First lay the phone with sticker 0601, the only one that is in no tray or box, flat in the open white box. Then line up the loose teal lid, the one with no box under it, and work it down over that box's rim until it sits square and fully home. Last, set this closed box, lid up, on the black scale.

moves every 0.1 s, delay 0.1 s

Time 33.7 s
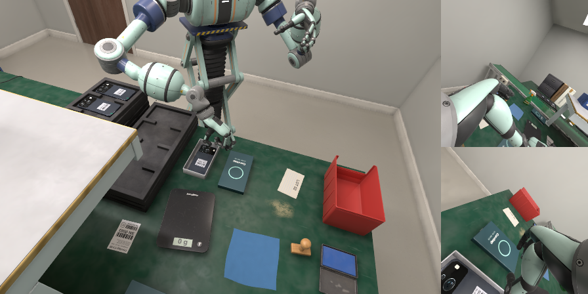C547 R508665403494596474595498469035t515513611i515581612m506543574r490540566e410600448 L563581455429545445439500579096t515512623i521394624m504394625r487393622e603632536

Rm500501506
Ri504497503m499502507
Ri504511501m499503507
Ri503511501m499503507
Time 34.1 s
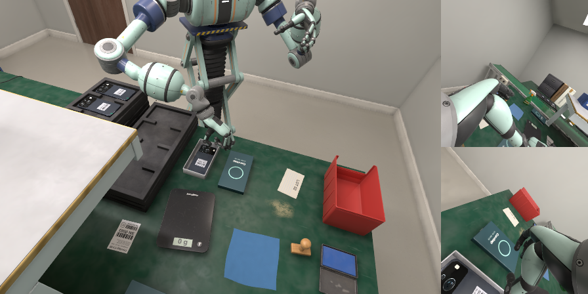C547 R508665403494596474595498469035t515513611i520580616m505544582r490540566e410600448 L563581455429545445439500579096t515512623i521394624m504394625r487393622e603632536

Ri502512501m500504507
Ri501512500m500504507
Ri501512499m500505507
Ri501512498m500505507
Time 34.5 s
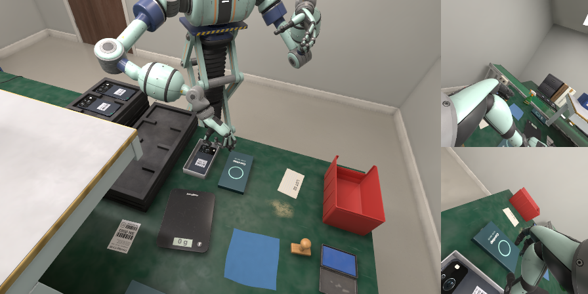C547 R508665403494596474595498469046t515513611i523597616m505549591r490540566e410600448 L563581455429545445439500579096t515512623i521394624m504394625r487393622e603632536

Ri501512498m500506507
Ri501512497m500506507
Ri501512496m500507506
R500500502i501512495m500508506
